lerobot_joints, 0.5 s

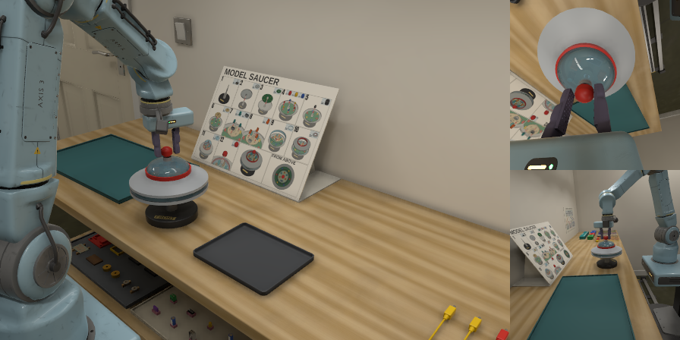R joints -21 11 0 117 -16 61 -68, 430 142 171, 0 0 -100, -95 30 0, 32. Torso joints 431. Base. Camera -133 -666 552, 67 62 -41, 68 -74 0
{"j1.pos": -20.8, "j2.pos": 11.3, "j3.pos": 0.2, "j4.pos": 116.7, "j5.pos": -16.2, "j6.pos": 60.8, "j7.pos": -67.8, "grip.pos": 44, "t1.pos": 430.7, "forward.pos": 0.0, "left.pos": 0.0, "turn_left.pos": 0.0}

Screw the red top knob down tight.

{"j1.pos": -12.0, "j2.pos": 11.3, "j3.pos": 8.1, "j4.pos": 116.9, "j5.pos": -18.4, "j6.pos": 61.0, "j7.pos": -124.1, "grip.pos": 44, "t1.pos": 430.7, "forward.pos": 0.0, "left.pos": 0.0, "turn_left.pos": 0.0}
